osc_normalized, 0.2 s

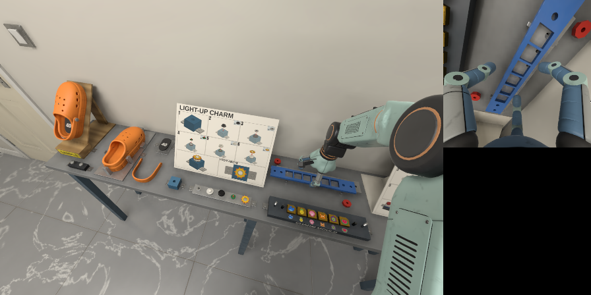R 548 -23 77, 9 0 -100, 100 -2 9, 82, tips 0 -49 146, 42 24 146, -43 24 147. Base. Camera 47 230 730, 63 17 -76, 26 -97 0

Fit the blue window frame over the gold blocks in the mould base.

[0.091, -0.067, -0.092, 0.007, 0.086, 0.032, -0.16, 0.000, 0.000, 0.000, 0.000, 0.000, 0.000, 0.000, 0.000, 0.000, 0.000, 0.000, 0.000]
